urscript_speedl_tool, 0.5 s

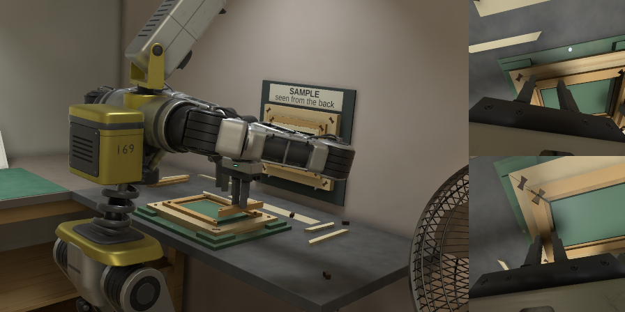R 41 394 1408, 0 100 0, -70 0 72, 20. L -11 396 1598, 2 100 1, 36 0 -93, 42. Base. Camera 1339, 1 19 98, 100 -7 0

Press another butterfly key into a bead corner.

speedl(in_tool([-0.001, 0.000, 0.003, 0.00, 0.00, 0.00]), a=5) # right
rq_move(255) # right
speedl(in_tool([0.260, 0.091, 0.012, 0.02, 0.06, 0.83]), a=5) # left
rq_move(158) # left
set_base([0.000, 0.000, 0.000])
